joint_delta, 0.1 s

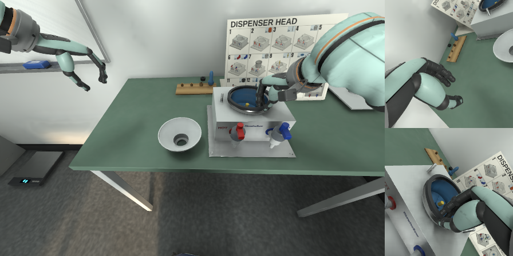R joints 88 58 -39 112 98 -106 74, 588 -122 130, 5 -2 -100, 91 41 4, 3, tips 12 30 105, 20 45 105, 6 46 105. L joints 89 100 -39 109 131 -89 40, 529 314 221, 0 0 -100, -91 42 0, 28, tips 12 -19 105, 20 -59 105, 6 -60 106. Torso joints 99. Base. Camera 259 16 389, 65 14 -75, 15 -99 -5

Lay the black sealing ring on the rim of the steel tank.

R496500499504494502501497t502513496i499494498m499493496 L500501500500500500500501t500500500 B500500500
